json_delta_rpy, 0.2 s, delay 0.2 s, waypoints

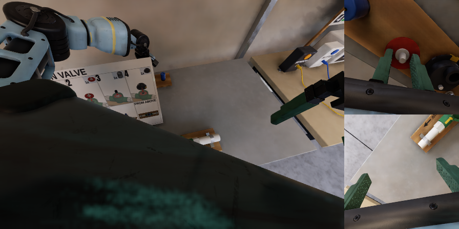R 328 -186 340, 0 0 -100, 0 100 0, 110. L 596 355 32, -1 -1 -100, -87 49 0, 30. Base. Head 22 62. Camera 164 24 535, 43 17 -88, 37 -93 0

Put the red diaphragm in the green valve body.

{"right": {"position": {"x": 0.9, "y": 0.4, "z": -0.1}, "rotation": {"roll": 0.0, "pitch": 0.0, "yaw": -0.1}}, "left": {"position": {"x": -0.5, "y": 0.9, "z": 0.8}, "rotation": {"roll": 0.0, "pitch": 0.0, "yaw": 0.5}, "grip": 0.03}, "base": {"forward": -0.1, "left": -0.3, "turn_left": 0.0}, "head": {"pan": -0.5, "tilt": -0.7}}
